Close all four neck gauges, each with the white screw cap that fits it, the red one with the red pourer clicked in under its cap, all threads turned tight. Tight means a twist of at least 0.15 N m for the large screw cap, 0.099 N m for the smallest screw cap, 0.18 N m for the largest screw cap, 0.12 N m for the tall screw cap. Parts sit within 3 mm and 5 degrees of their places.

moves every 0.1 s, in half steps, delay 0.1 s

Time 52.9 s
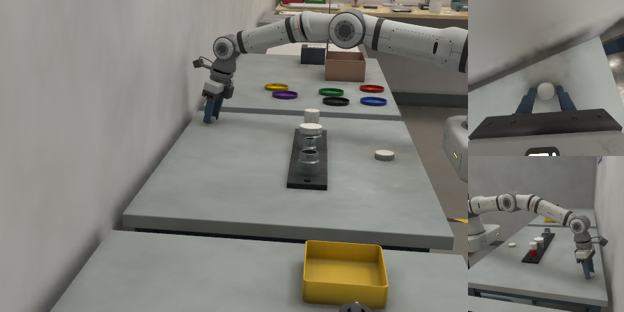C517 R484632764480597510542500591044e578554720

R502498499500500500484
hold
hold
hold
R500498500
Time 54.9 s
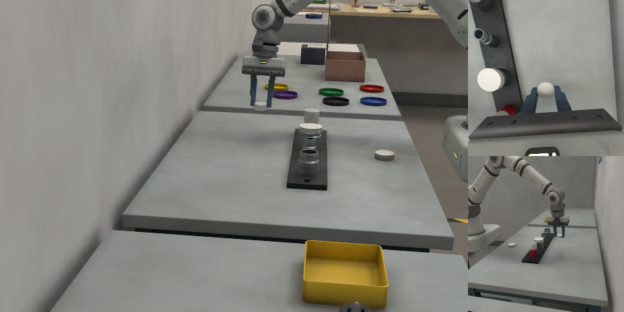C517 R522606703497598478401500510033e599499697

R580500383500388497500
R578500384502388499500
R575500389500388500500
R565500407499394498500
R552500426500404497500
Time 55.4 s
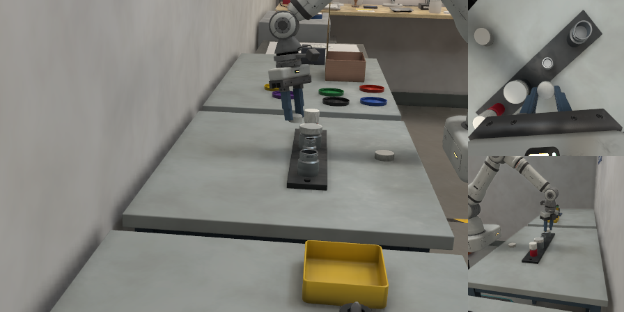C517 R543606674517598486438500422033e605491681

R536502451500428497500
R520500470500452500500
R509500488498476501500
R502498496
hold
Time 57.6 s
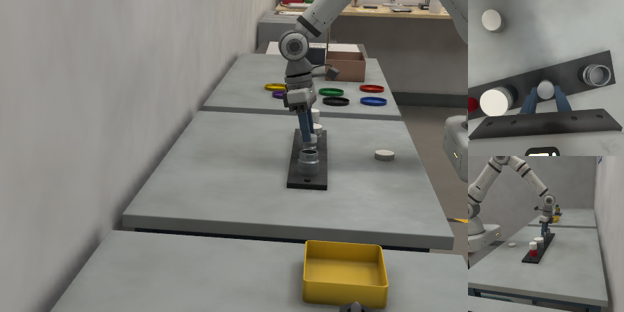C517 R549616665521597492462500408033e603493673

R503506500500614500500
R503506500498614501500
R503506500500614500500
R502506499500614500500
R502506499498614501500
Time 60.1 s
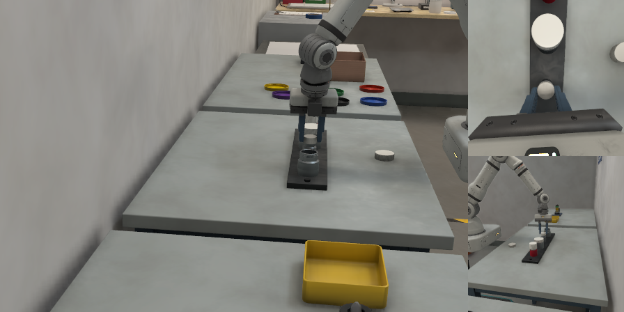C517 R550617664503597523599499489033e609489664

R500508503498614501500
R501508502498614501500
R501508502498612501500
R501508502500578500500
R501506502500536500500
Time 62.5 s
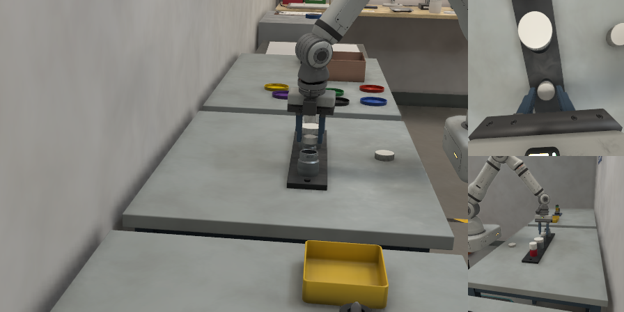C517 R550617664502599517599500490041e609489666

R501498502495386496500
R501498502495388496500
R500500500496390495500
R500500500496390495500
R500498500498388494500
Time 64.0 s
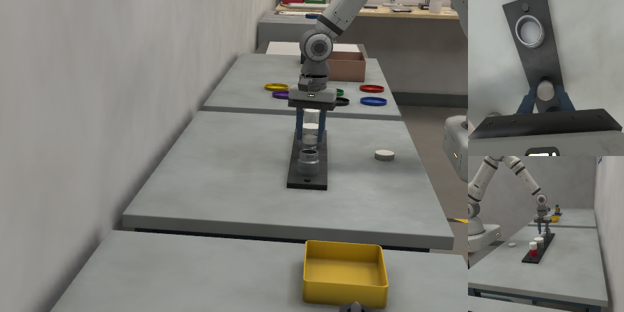C517 R550617664500600500402500521041e610487671

hold
hold
R501500502498500501488
hold
hold
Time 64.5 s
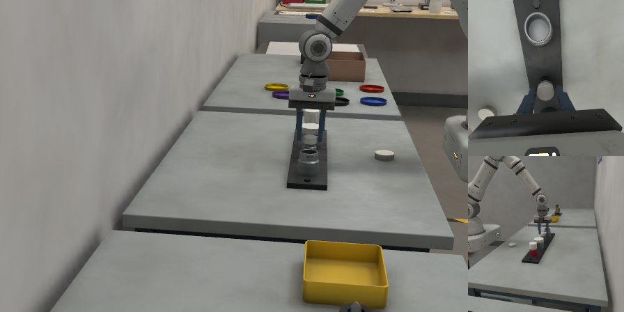C517 R550617665500600500401500514041e610487671

hold
hold
hold
R499500498500520500495
R499500498500560500500
R499500498500592500500
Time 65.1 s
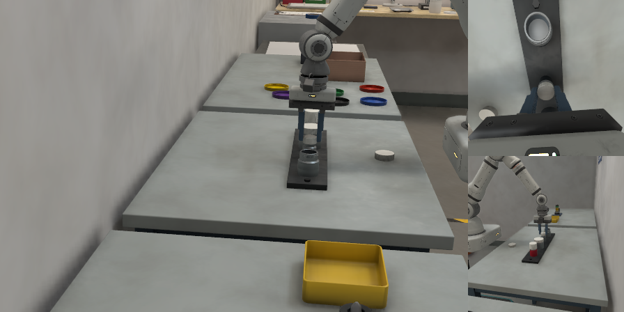C517 R550617665501600500402501519033e610487671

R499500498500606500500
R499500498500610500500
R499500498498610501500
R497500500498608501500
R497500500498608501500
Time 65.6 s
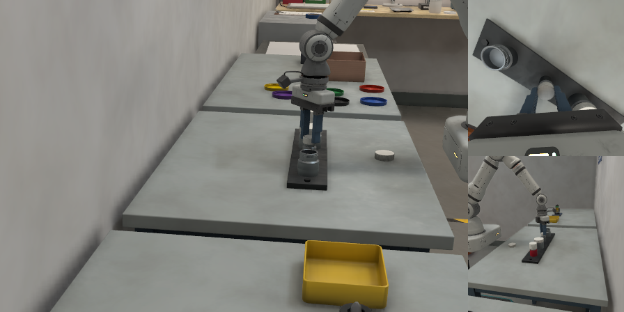C517 R550617665500600501453500588033e610487671

R497500500498608501500
R497500500498608501500
R497500500498608501500
R497500500498610501500
R497500500498610501500
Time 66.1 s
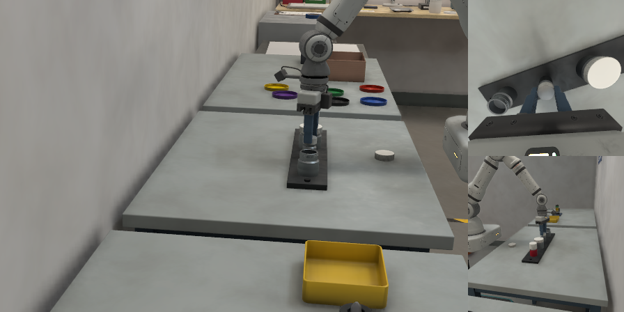C517 R550617664501600501546499589033e610488671

R498500501498608501500
R498500501498608501500
R498500501498608501500
R498500501500608503500
R498500501500610503500
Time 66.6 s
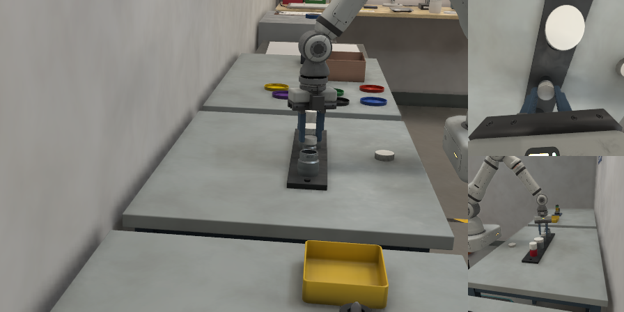C517 R550617664501600500599499513033e610488671

R498500501500610503500
R498500501500608503500
R498500501500600503500
R498500501500582503500
R498500501501562502500
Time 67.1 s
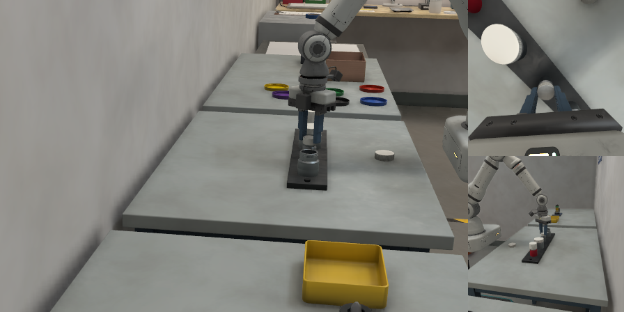C517 R550617664501600500568499427033e609488671

R498500501501542502500
R500500500502526503500
R500500500502512503500
hold
hold
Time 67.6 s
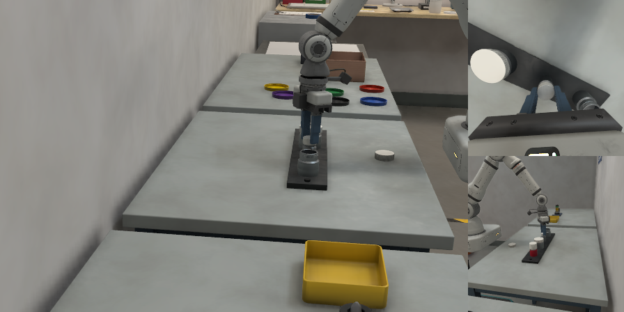C517 R550617664501600500542500409033e610488671

R500500500501508502510
hold
hold
hold
R500496500500494500500
R500490500500480500500
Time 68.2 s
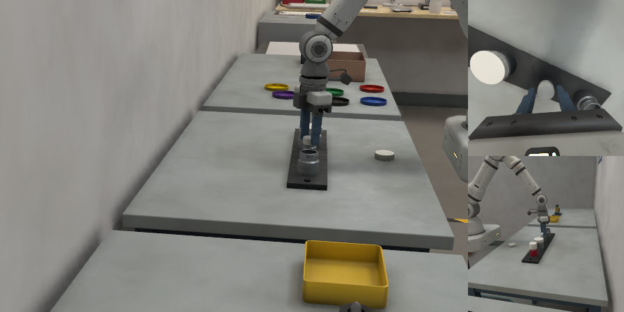C517 R550617664500600500539500408043e610488671

R501480502502456499500
R504470502502426499500
R510468503502402499500
R516474505502392499500
R520484507503388500525
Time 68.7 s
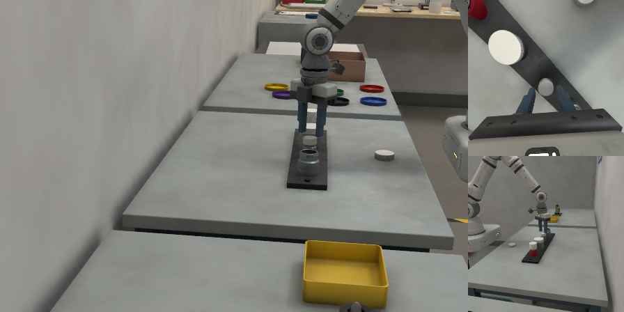C517 R551612665500600501578500438043e613485671

R527492510504386499500
R534498512504386499500
R538500514506388501500
R542500516506388501500
R544498515506388501500
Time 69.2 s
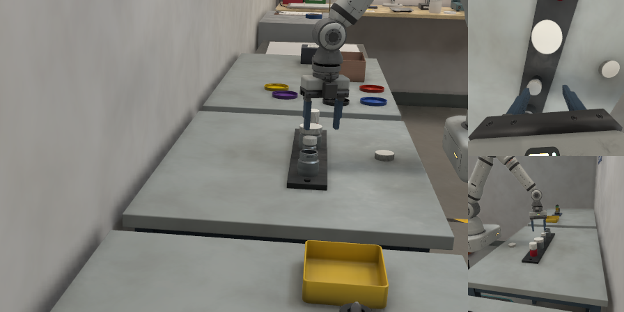C517 R558610667499600503594500533068e620481672

R544498515504388502500
R544500515504388505500
R544500515504390505500
R544500515502392503500
R542500513501394504500
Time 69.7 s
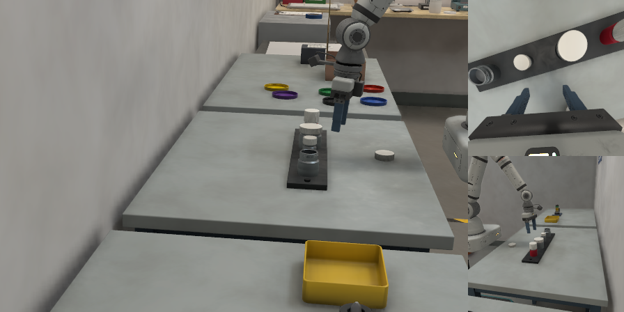C517 R569610671492600502523500597068e629477675

R541500512501396504500
R541498512501398504500
R543498511500398503500
R544500512500398503500
R545500514497394502500
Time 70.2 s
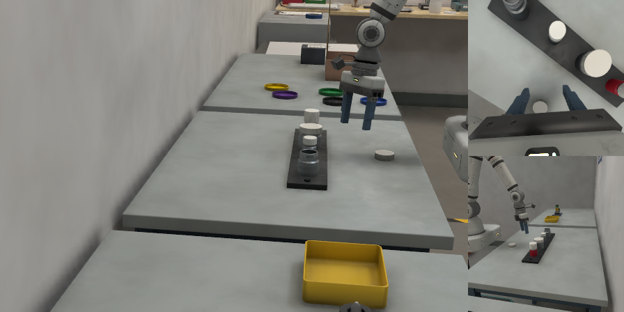C517 R580610675491599493436500577068e637474678

R547500513497392502500
R547504513496390501500
R548508514497388500500
R545518514499388498500
R540530513499390498500
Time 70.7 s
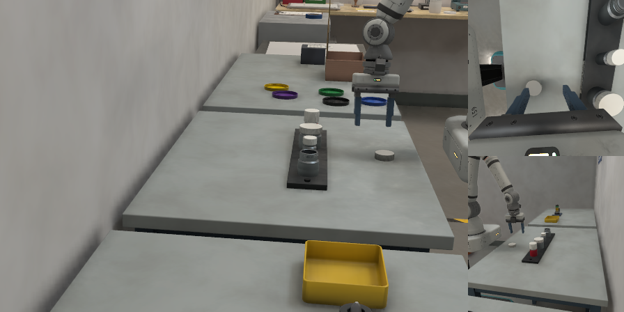C517 R592610678501599484400500491068e639473681

R533540510499392498500
R524542509499398498500
R518534507499422498500
R511522504499448498500
R507510502500474500500
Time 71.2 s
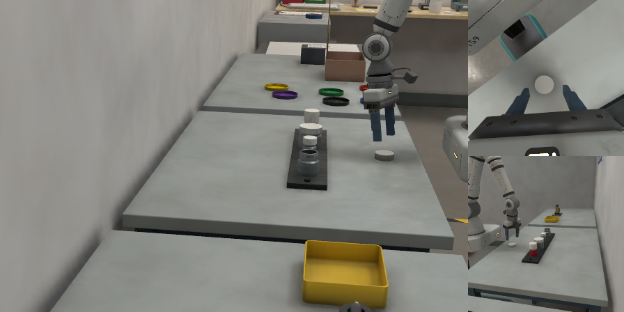C517 R600619681515598490445500417068e629477682

hold
R500500500
R500500500500500500500
hold
R500502500500500500492
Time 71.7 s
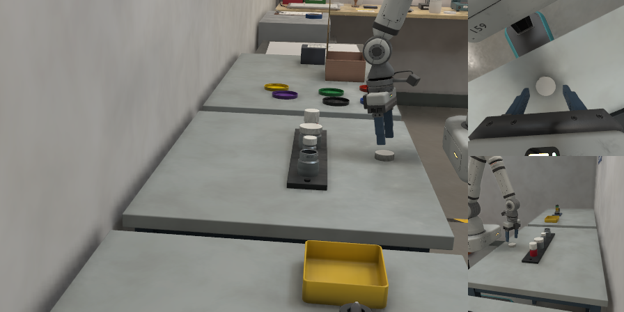C517 R601621681516598492455500411068e628477682

R500514500
R500530503
R501540502
R501542502
R500534500
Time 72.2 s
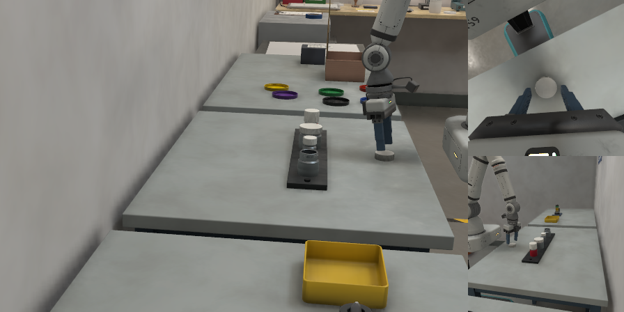C517 R601626681517598492455500411060e622480683

R500524500
R500512500
hold
hold
R500498500500500500484
hold
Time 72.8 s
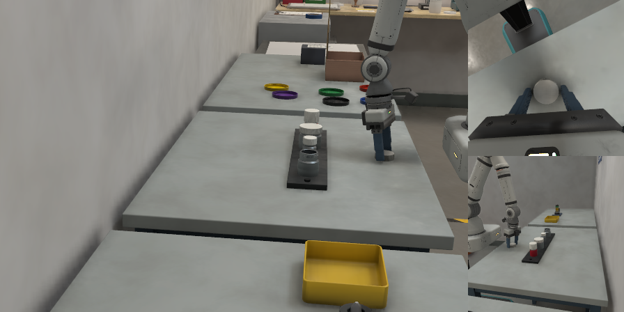C517 R601631681516598492455500411060e615484683

R500500500
hold
hold
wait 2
R500496500500496500494
R500490500500494500500
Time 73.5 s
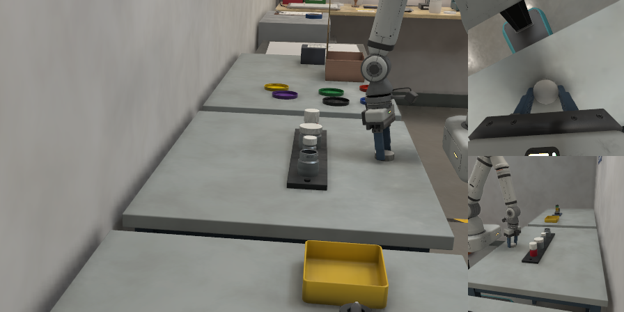C517 R601631681516598492455500411048e615484683

R491480492500490500500
R480470483500488500500
R456462465500482500500
R436456448500476500500
R413454430500472500500
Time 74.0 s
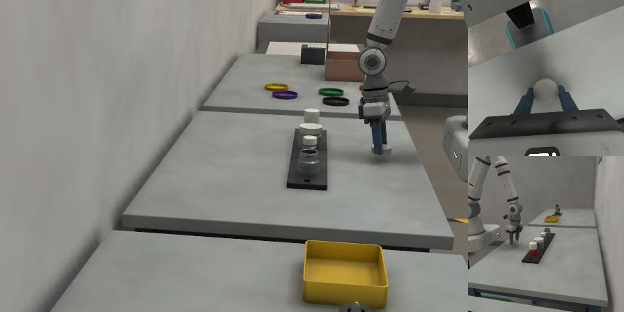C517 R597626678517598493464500407048e620481680

R399454418500472500500
R393456413500474500500
R393454413498476501500
R393454413497480500500
R394454415497482500500
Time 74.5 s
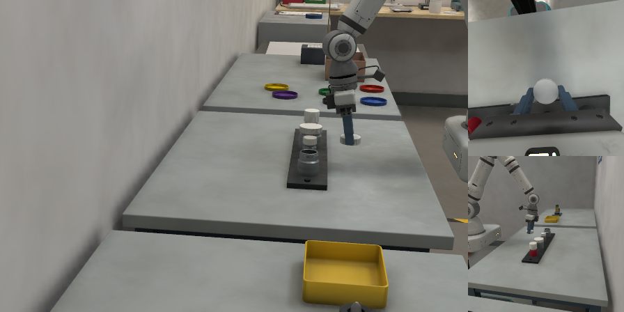C517 R571614657518598499487501401048e617483668

R404460422498484501500
R420466433498486501500
R443474453500488500500
R463484470500490500500
R482492486
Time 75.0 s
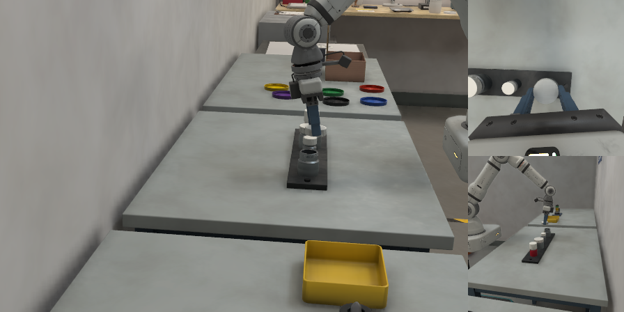C517 R549604639519598501502500400048e609490660

hold
hold
hold
hold
R500516500
R500534500
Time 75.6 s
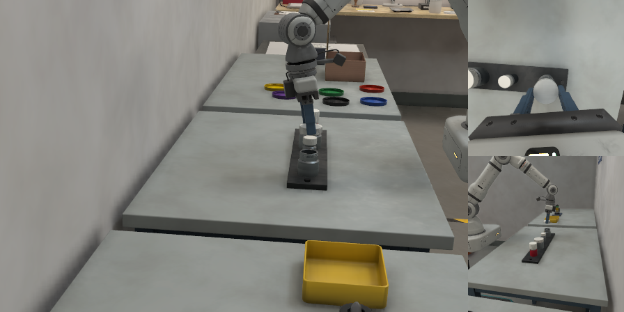C517 R546603637519598501504500400048e608491659

R500546500
R501546502
R501538502
R500528500
R500520500
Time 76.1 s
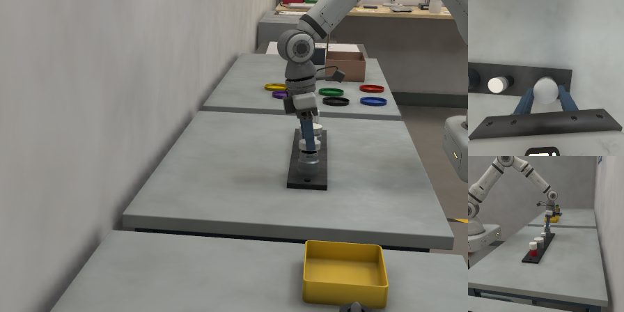C517 R547613637519598501504500400048e603495658

R500518500
hold
hold
R500504500500546500500
R500504500500590500500
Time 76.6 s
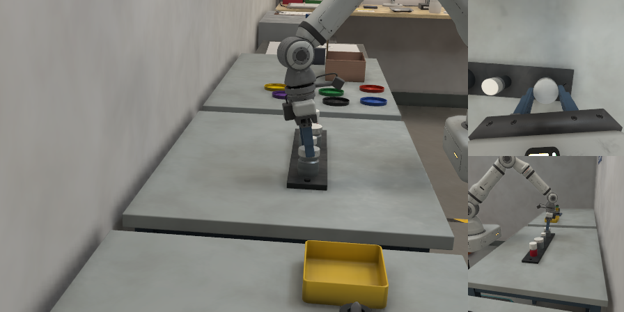C517 R546616637519598501504500400048e602497657

R501504502500612500500
R500504500500614500500
R501504502498616501500
R501504502498616501500
R501504502497616500500
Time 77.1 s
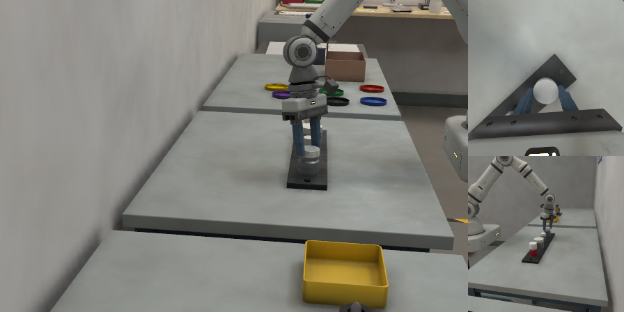C517 R547617637512598486423500436048e604494661

R500504500498616501500
R500504500498614501500
R500504500498614501500
R500504500498612501500
R500504500498608501500
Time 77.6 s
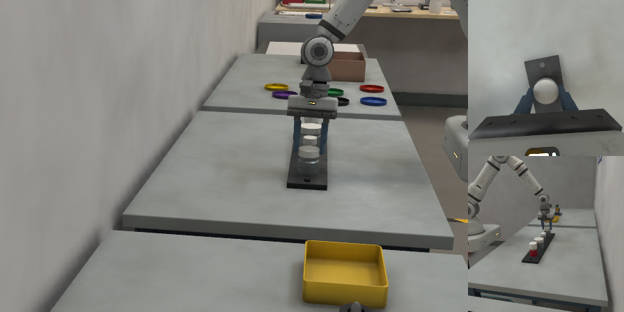C517 R547617637495598483405500532048e609489662

R500504500498600501500
R500504500497594502500
R500504500497592502500
R500504500498592501500
R500504500498594501500
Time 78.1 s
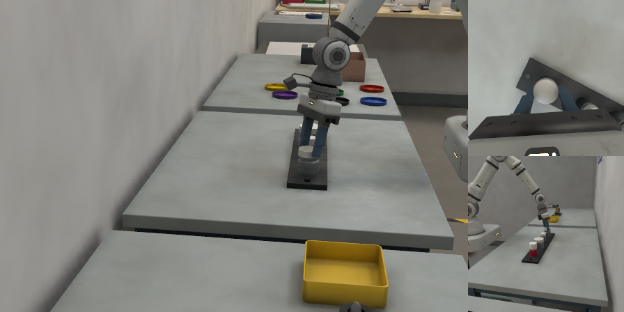C517 R547617637483598494465500594048e613487659

R500504500498598501500
R500504500498600501500
R500504500498606501500
R499504498498612501500
R500504500498614501500
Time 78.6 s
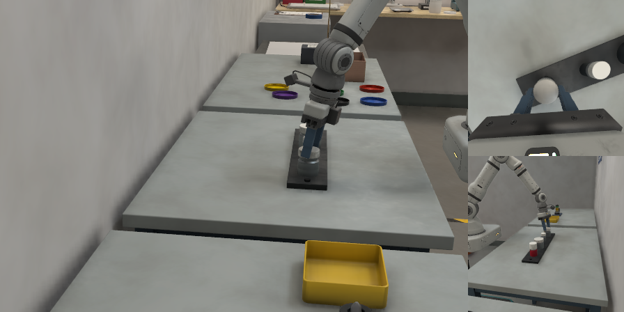C517 R547617637485598510549499587048e612489655

R500504500498614501500
R500504500498616501500
R500504500498616501500
R500504500498616501500
R500504500500616503500
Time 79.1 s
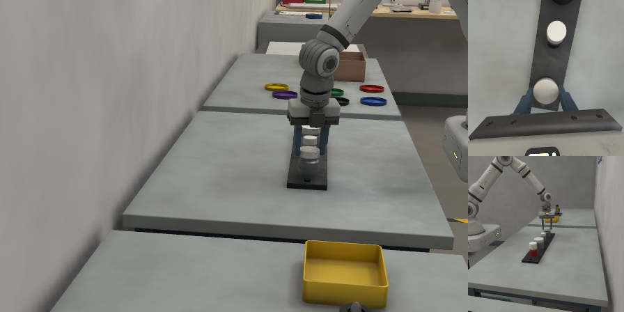C517 R547617637500598519600499503048e607494652

R500504500500616503500
R500504500498614501500
R500504500500586503500
R500504500500544503500
hold
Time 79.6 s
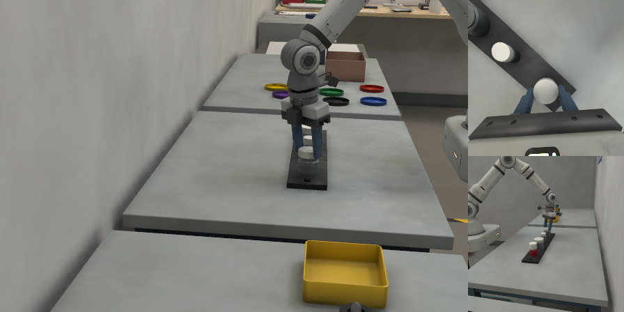C517 R546617637515598511561500421048e602497654

hold
R500500500500500500500
hold
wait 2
R500500500500500500510
R500500500500500500508
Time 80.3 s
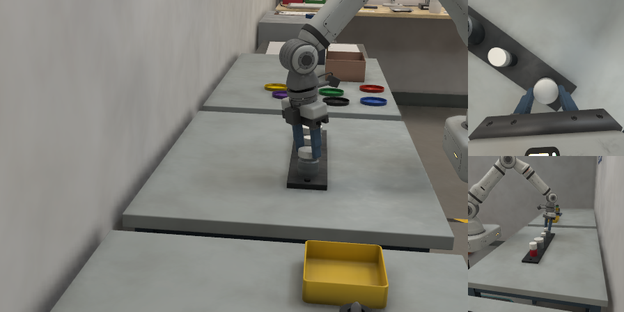C517 R546617637516598510556499417048e602497654

hold
hold
R500500500501494502500
R500500500500458503500
R502502499496416505500
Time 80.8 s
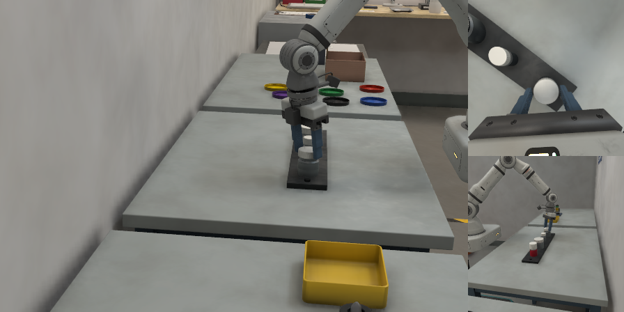C517 R546617637515598511560500420056e602497654

R503502500496390505500
R501500502497384502500
R500498500496384501500
R500500500496384501500
R500498500496384501500
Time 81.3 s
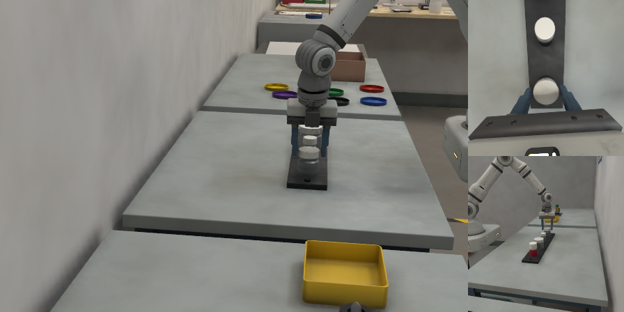C517 R546618637500599514600500505056e607493653

R501498502496384498500
R500498500498384497500
R500500500498384497500
R500500500499384496500
R501498502499384496500
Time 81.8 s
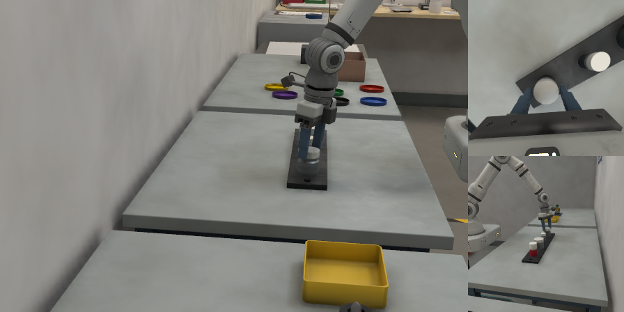C517 R547618637492600504546500589056e610490656

R500498500501384494500
R500498500501384494500
R498500501504382495500
R498500501505382496500
R500500500505384496500
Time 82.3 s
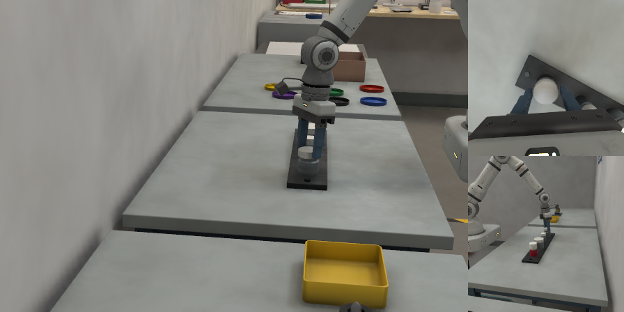C517 R546617637496600498446500584056e609490658

R502500499505384496500
R500500500506384498500
R500500500506388498500
R500498500504424499500
hold
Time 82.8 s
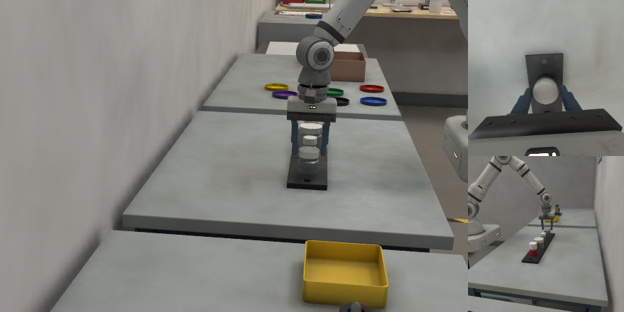C517 R547617637500600500400500500056e608491658

hold
R500500500500500500500
hold
hold
R500500500500500500488
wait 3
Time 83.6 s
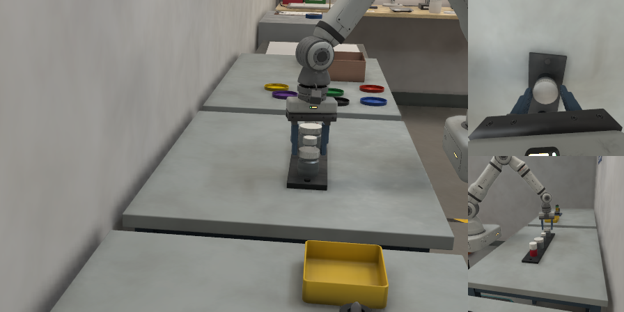C517 R546617637500600500400500494053e608492657

R500498500
hold
R500498500498506501495
R500498500498538501500
R500498500498578501500
R500498500498602501500
